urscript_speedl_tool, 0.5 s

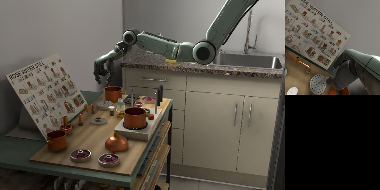R -184 498 1605, -7 100 2, -94 -7 34, 11, tips 20 35 149, 21 77 150, 8 53 90, -14 49 80. Base. Camera 1504, 0 33 94, 100 -1 0

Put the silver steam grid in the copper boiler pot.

speedl(in_tool([0.000, -0.001, 0.007, 0.00, 0.00, 0.00]), a=5)
rq_move(230)
set_thumb([0.000, 0.000, 0.000])
set_index([0.000, 0.000, 0.000])
set_middle([0.000, 0.000, 0.000])
set_ring([0.000, 0.000, 0.000])
set_base([0.000, 0.000, 0.000])
